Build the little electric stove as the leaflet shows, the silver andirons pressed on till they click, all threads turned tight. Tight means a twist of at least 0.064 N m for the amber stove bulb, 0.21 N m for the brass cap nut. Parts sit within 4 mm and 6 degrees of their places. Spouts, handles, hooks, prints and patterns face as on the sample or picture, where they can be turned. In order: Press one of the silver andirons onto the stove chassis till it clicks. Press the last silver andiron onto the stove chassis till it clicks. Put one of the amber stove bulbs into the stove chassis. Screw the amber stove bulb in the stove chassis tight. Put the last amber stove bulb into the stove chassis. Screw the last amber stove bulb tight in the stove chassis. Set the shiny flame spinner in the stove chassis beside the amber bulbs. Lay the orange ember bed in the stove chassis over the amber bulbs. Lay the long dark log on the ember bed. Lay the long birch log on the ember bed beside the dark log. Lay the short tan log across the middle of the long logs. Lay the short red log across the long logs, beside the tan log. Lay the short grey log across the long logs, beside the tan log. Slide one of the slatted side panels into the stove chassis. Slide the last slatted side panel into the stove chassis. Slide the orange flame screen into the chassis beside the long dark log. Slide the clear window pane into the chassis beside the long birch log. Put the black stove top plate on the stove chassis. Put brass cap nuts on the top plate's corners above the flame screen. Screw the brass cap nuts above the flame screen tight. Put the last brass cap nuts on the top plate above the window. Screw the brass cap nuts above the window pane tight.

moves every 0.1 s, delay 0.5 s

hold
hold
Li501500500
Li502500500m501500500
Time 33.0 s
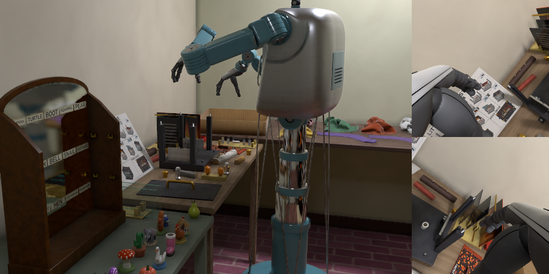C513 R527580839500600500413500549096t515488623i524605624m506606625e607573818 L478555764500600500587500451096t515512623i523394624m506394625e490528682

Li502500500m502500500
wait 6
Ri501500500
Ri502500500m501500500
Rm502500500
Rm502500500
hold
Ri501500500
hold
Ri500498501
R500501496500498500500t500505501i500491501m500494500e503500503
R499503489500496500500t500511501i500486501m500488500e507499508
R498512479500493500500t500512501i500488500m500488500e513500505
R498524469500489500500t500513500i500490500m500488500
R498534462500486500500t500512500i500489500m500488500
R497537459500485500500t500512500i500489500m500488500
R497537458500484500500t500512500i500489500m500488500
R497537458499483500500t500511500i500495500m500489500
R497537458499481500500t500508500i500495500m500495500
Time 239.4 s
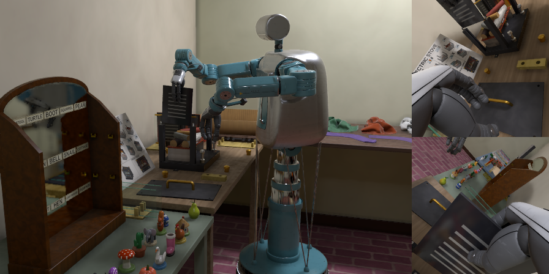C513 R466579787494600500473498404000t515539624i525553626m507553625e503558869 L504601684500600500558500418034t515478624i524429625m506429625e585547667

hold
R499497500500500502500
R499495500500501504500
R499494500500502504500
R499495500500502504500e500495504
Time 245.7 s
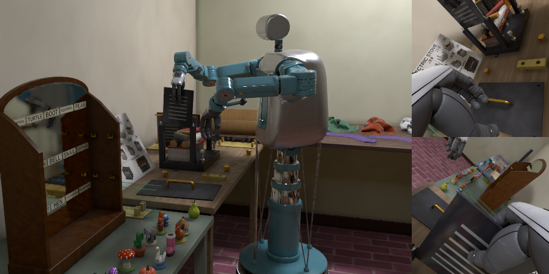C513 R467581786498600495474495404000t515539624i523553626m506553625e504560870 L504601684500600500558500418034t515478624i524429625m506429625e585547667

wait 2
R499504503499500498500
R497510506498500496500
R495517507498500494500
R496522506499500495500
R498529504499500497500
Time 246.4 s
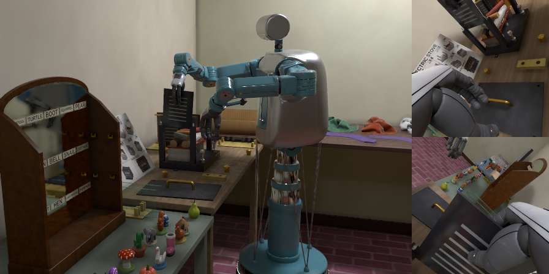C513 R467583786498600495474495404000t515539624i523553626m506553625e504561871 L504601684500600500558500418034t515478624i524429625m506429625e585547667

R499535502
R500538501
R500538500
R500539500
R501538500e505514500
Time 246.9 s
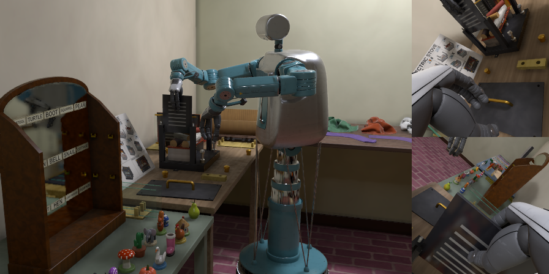C513 R466591788505600493473494404000t515539624i523553626m506553625e505565872 L504601684500600500558500418034t515478624i524429625m506429625e585547667

R501535500
R500531500
R500525500
R500517500
R500511500
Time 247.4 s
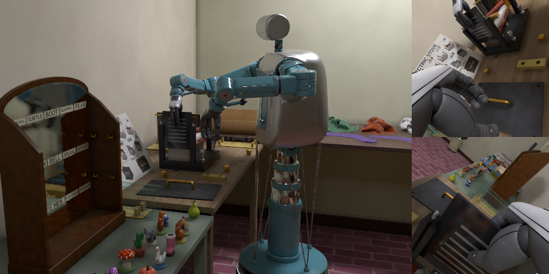C513 R465611788506600492473494404000t515539624i523553626m506553625e509575872 L504601684500600500558500418034t515478624i524429625m506429625e586547667

R500508500
hold
hold
hold
R500501500t500507498i499496498m500497498
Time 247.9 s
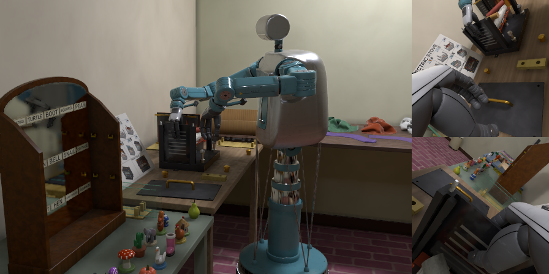C513 R465624788506600492473494404000t515539624i523553626m506553625e511581872 L504601684500600500558500418034t515478624i524429625m506429625e585547667

Rt500499500i500499500m500499500
Ri500501500m500501500
Rt500499500i500502500m500502500
Rt500499500i500503500m500503500
Rt500498500i500503500m500503500
Rt500495500i500506500m500506500
Rt500496500
Rt500498500
hold
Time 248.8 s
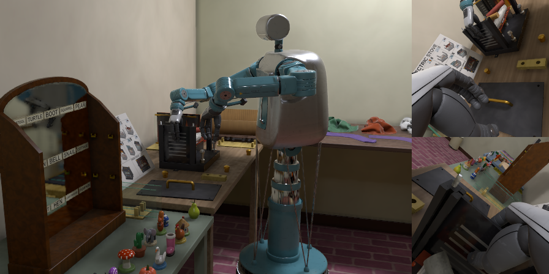C513 R465626788505600492473494404003t515537624i523554626m506554625e512582871 L504601684500600500558500418034t515478624i524429625m506429625e585547667

R500495500t501499500i500501500m500502500
R500487500
R500477501
R500469500
R500465502
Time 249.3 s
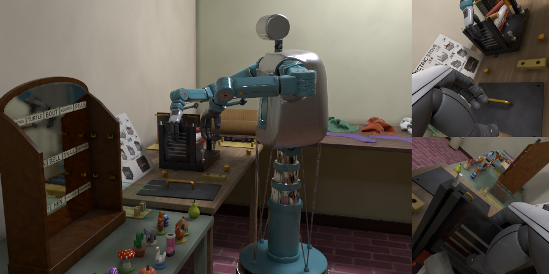C513 R465626788506600492473494404013t514533624i523561626m506561625e512582871 L504601684500600500558500418034t515478624i524429625m506429625e585547667

R499465504
R499471516501500500500
R498482535502500500500
R497492550503500500500t500501500i500498500
R496497555503500500500t500507498i500496499m500497499e510494538
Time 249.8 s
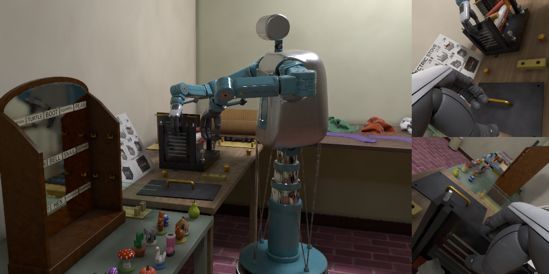C513 R465617788505600492473494404016t515532624i523562626m506563625e510578872 L504601684500600500558500418034t515478624i524429625m506429625e585547667

R495498554503500501500t500502500i500498500m500499500e511493537
R494498554t500507498i500497499m500497499
R493498554503501500500t500497501i500502500m500500501
R491497554503501500500
R490497553503500500500
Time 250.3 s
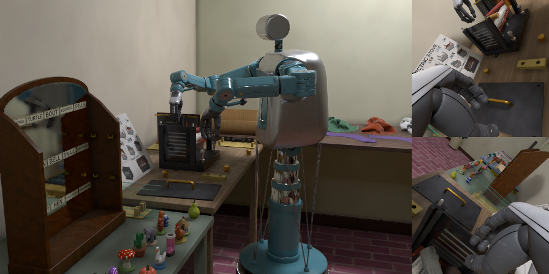C513 R464605801505600495473496404015t515532624i523562626m506563625e510573882 L504601684500600500558500418034t515478624i524429625m506429625e585547667

R491499554503500500500
R492500554503500501500
R492501554
R493502554502500500500
R493504554502501500500
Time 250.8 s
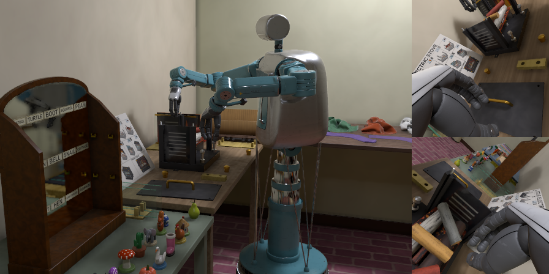C513 R461604830503600499472500404011t515535624i524560625m506561625e516570899 L504601684500600500558500418034t515478624i524429625m506429625e586548667

R494505553502500500500e510491513
R494506553502500500500
R495506552502500501500
R495507549
R496510539502500500500
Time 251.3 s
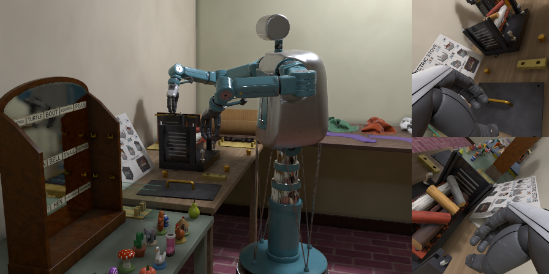C513 R456604858503600503472503404013t515533624i524561625m506561625e522567909 L504601684500600500558500418034t515478624i524429625m506429625e586548667

R497514523
R499513509
R499507503
hold
hold
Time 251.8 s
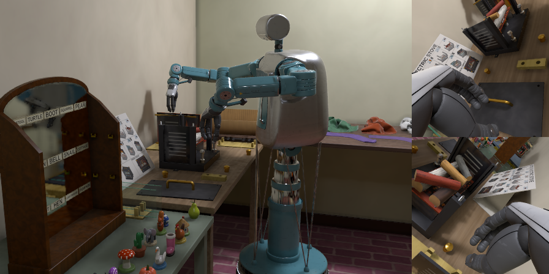C513 R453607886502600505472505404013t515533624i524561625m506561625e525564913 L504601684500600500558500418034t515478624i524429625m506429625e586547667

hold
R501507499
R501516498499500500500
R501527498
R500533499
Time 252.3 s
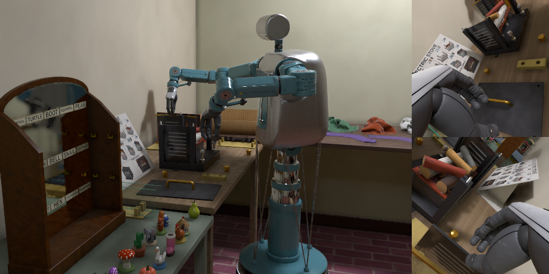C513 R452611892502600506472507404013t515533624i524561625m506561625e525565912 L504601684500600500558500418034t515478624i524429625m506429625e585547667

R500533500
R500528500
R500523500
R500517500
R500510500
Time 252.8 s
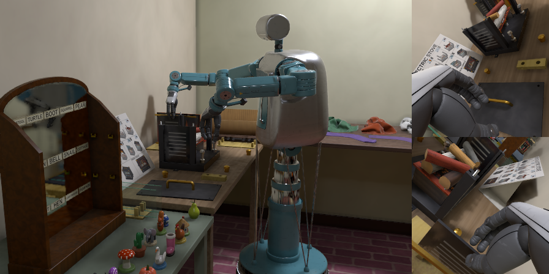C513 R452619891502600506472506404013t515533624i524561625m506561625e525567912 L504601684500600500558500418034t515478624i524429625m506429625e585547667

hold
hold
Rt500502500i500498500m500497500
Rt500504500i500496500m500495500
Rt500504500i500496500m500494500
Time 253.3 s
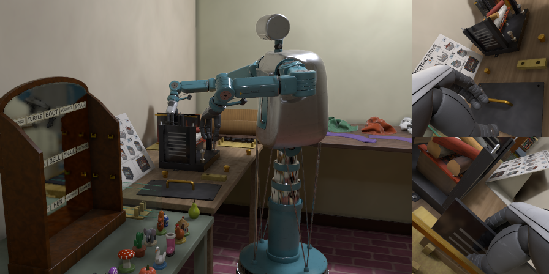C513 R452632891502600505472506404013t515533624i524561625m506561625e524573908 L504601684500600500558500418034t515478624i524429625m506429625e585547667

Rt500504500i500496500m500494500
Rt500504500i500495500m500494500
Rt500504500m500498499
Rt500499500i500495500m500500499
Rt500504498i500499499m500496498
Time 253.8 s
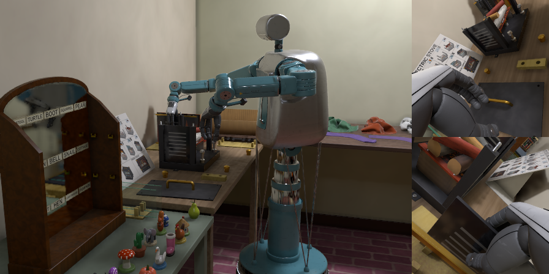C513 R452632891502600506472506404008t515535624i524558625m506558626e524573908 L504601684500600500558500418034t515478624i524429625m506429625e585547667

Rt501511496i499496498m499493497
Rt502518493i498495497m499491496
Ri498494497m499491496
hold
hold
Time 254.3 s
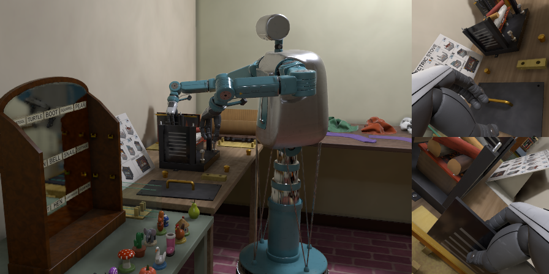C513 R452632891502600506472506404002t515537625i524553626m507554625e524573908 L504601684500600500558500418034t515478624i524429625m506429625e585547667

R500491500
R500481500
R500470500
R503464497e505485513
R510461487
R520463475
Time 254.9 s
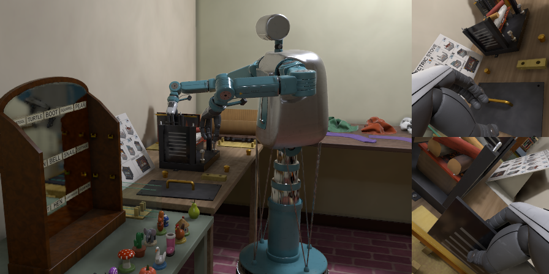C513 R452632891502600506472506404000t515539624i523553625m507553625e524573908 L504601684500600500558500418034t515478624i524429625m506429625e585547667

R526464468500500500500
R528464466
R527461469500500500500
R525457474
R523453479500500499500t500515494m499491495
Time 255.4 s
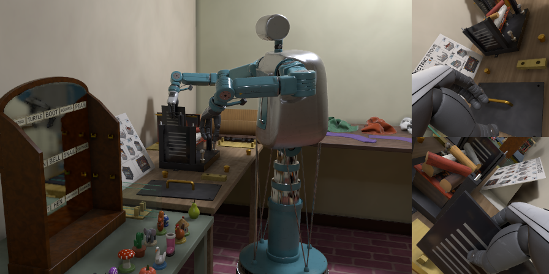C513 R455616888502600506472506404000t516539624i523554625m507552625e527568914 L504601684500600500558500418034t515478624i524429625m506429625e585548667

R522451481
R522451480500500499500
R522454478e495484499
R523463472501500499500e492487496
R522474468e490491494
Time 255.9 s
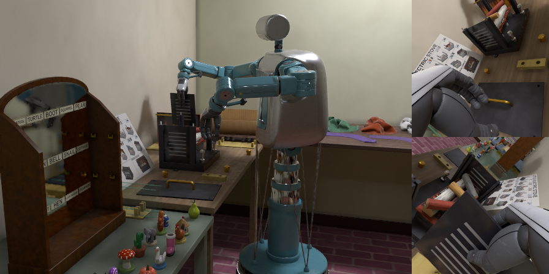C513 R469595873501600507472507404000t516539624i523554625m507552625e534563922 L504601684500600500558500418034t515478624i524429625m506429625e586548667

R516489474
R509500484
R504507493
R501508498
R500505500
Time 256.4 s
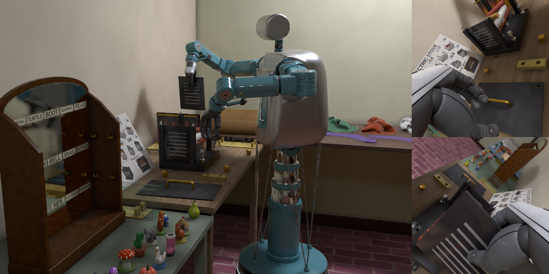C513 R481573861502600508472509404000t516539624i523554625m507552625e532555922 L504601684500600500558500418034t515478624i524429625m506429625e585547667

hold
hold
R500500500499499500500
R499501499498498500500
R498502499498497500500
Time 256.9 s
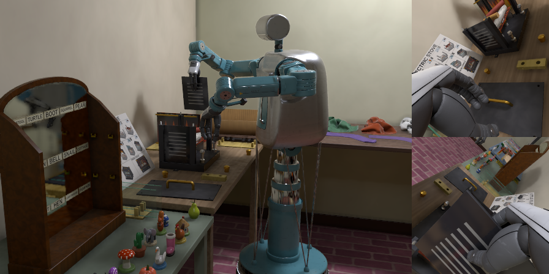C513 R484574855503600508472509404000t516539624i523554625m507552625e531555921 L504601684500600500558500418034t515478624i524429625m506429625e585547667

R498502499498496499500
R498502498497496499500
R498502498497496500500
R498502499497496500500
R498501499498496499500
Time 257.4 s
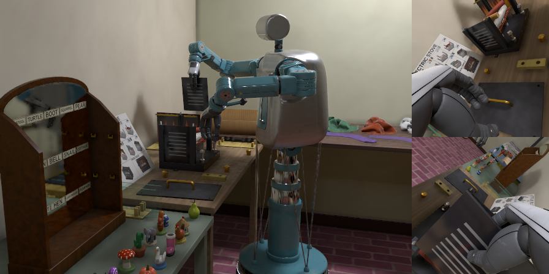C513 R484575854503600507474507404000t516539624i523554625m507552625e531556921 L504601684500600500558500418034t515478624i524429625m506429625e586547667

R498501499498497499500t499514495i499493498m498490495
R498502498498497500500
R499502499
R500502500
R500502500
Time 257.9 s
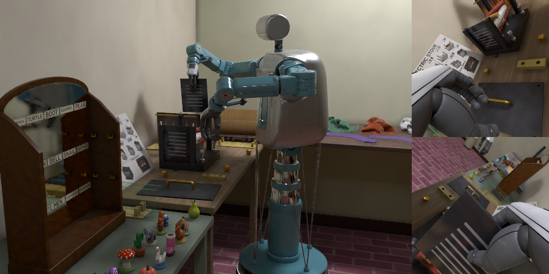C513 R483576854503600502481502402000t516539624i523554625m507552625e531557920 L504601684500600500558500418034t515478624i524429625m506429625e586547667

R500503500
R500503500
hold
R501501500
hold
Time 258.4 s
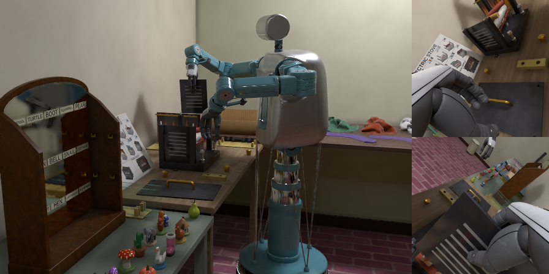C513 R483577853504600500484500401000t515539624i524554625m506551625e530558920 L504601684500600500558500418034t515478624i524429625m506429625e585547667

hold
hold
R499499500499500499500
R499498500499500498500
R500498500499501498500
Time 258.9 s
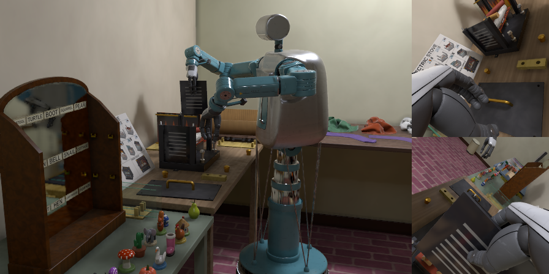C513 R483579853504600500484501401000t515539624i524554625m506551625e531559920 L504601684500600500558500418034t515478624i524429625m506429625e585547667

R500498500499501498500
hold
hold
hold
R500500500
R501501500
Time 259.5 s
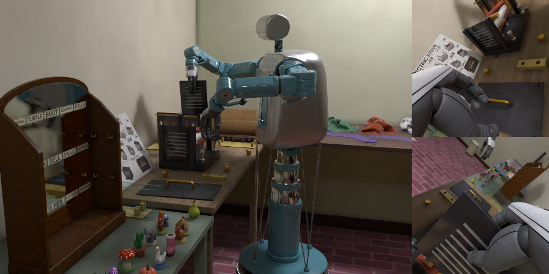C513 R483578853506600499484500401000t515538624i524554625m506551625e530559920 L504601684500600500558500418034t515478624i524429625m506429625e585547667

R501503500
R500504500
R498504500
R497503501
hold
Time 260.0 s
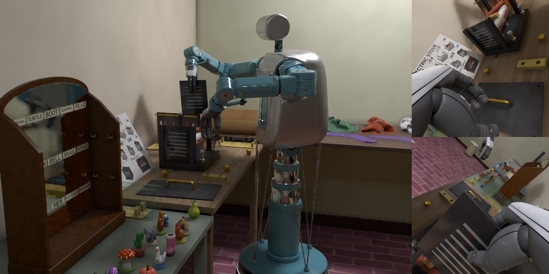C513 R483578853507600498483499401000t515538624i524554625m506551625e530559920 L504601684500600500558500418034t515478624i524429625m506429625e585547667

hold
hold
R500501500
R500502499
R500504500
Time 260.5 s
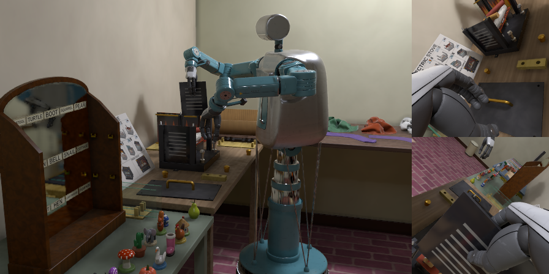C513 R482580853507600498483499401000t515538624i524554625m506551625e531560920 L504601684500600500558500418034t515478624i524429625m506429625e586547667

R500505500
R500504500
hold
hold
hold
R503504501500500502500
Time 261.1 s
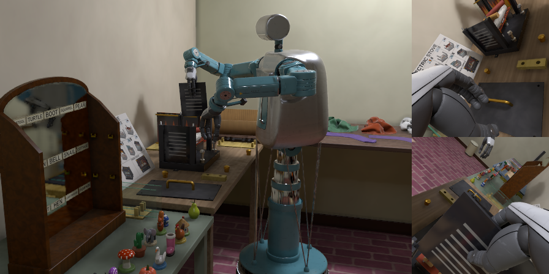C513 R482581853507600498483499401000t515538624i524554625m506551625e531560920 L504601684500600500558500418034t515478624i524429625m506429625e585547667

R506509502501500504500
R508516503501500505500
R507522503501500505500
R504530502
R501535501
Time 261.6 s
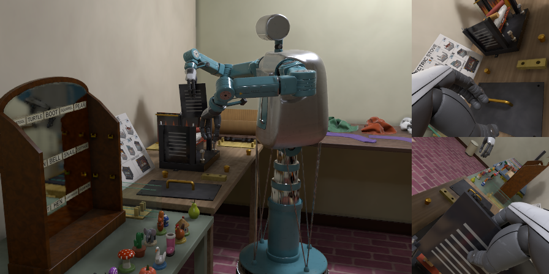C513 R482583853506600498483499401000t515539624i524554625m506551625e531561920 L504601684500600500558500418034t515478624i524429625m506429625e585547667

R500538500
R500538500
R500538500
R500537500
R500535500e503508499
